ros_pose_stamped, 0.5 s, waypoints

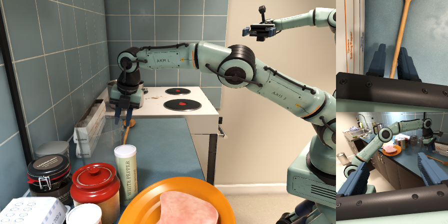R 318 -83 1261, -19 98 -11, 98 20 1, 94. L 519 477 977, 31 -2 -95, -69 -69 -21, 26. Camera -114 935 1274, 64 -70 -33, -74 -68 0
right_pose: {position: {x: 0.3184, y: -0.0826, z: 1.2612}, orientation: {x: -0.468, y: -0.578, z: -0.427, w: 0.514}}
right_gripper: {position: 0.0940}
left_pose: {position: {x: 0.5187, y: 0.4767, z: 0.9768}, orientation: {x: -0.908, y: 0.388, z: -0.150, w: 0.052}}
left_gripper: {position: 0.0258}

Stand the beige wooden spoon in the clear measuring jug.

right_pose: {position: {x: 0.3182, y: -0.0828, z: 1.2613}, orientation: {x: -0.468, y: -0.578, z: -0.428, w: 0.514}}
left_pose: {position: {x: 0.5074, y: 0.4736, z: 0.9620}, orientation: {x: -0.913, y: 0.387, z: -0.124, w: 0.026}}
